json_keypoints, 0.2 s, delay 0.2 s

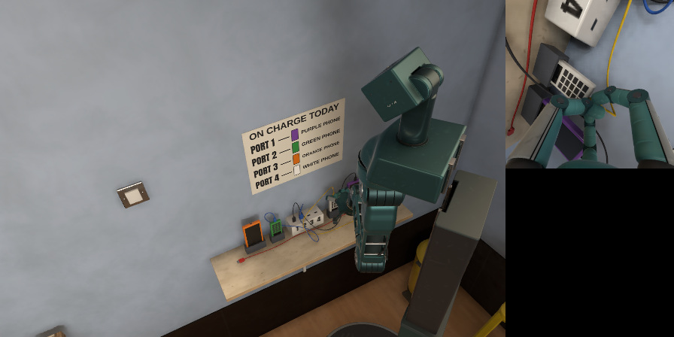R 363 -325 115, 76 -45 -47, 40 -25 88, 11, tips 0 15 124, 10 6 137, -12 7 137. Base. Camera -116 713 1285, 51 -57 -65, -81 -58 -12
{"arm": {"points": [272.2, -270.8, 171.3, 356.6, -321.3, 101.0, 369.0, -328.9, 128.1], "thumb": [0.0, 14.7, 124.4], "index": [10.4, 6.0, 137.0], "middle": [-12.5, 7.2, 136.9]}, "base": [0.0, 0.0, 0.000]}

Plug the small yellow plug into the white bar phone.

{"arm": {"points": [273.3, -272.0, 164.3, 357.4, -322.2, 93.3, 369.9, -329.9, 120.1], "thumb": [0.0, 14.2, 124.8], "index": [-12.2, -7.1, 114.5], "middle": [10.8, -6.5, 114.4]}}
